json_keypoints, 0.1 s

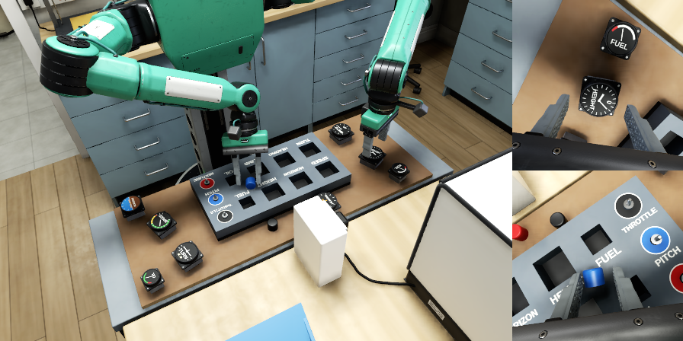R 558 -106 74, 41 -19 -89, -43 -90 0, 40. L 615 242 79, 0 0 -100, 38 -92 0, 72. Base. Camera 1215 -342 810, -65 26 -71, 44 90 -7
{"right": {"points": [508.3, -82.4, 181.1, 570.8, -78.5, 74.4, 545.2, -132.5, 74.2]}, "left": {"points": [614.5, 242.4, 198.9, 632.2, 199.9, 79.0, 597.0, 284.8, 78.8]}, "base": [0.0, 0.0, 0.000]}

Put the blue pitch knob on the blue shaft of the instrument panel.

{"right": {"points": [531.5, -94.0, 192.3, 572.8, -80.0, 76.5, 547.1, -133.9, 76.3]}, "left": {"points": [614.6, 241.9, 198.9, 632.3, 199.5, 79.0, 597.1, 284.4, 78.9]}, "base": [0.1, -0.2, 0.000]}
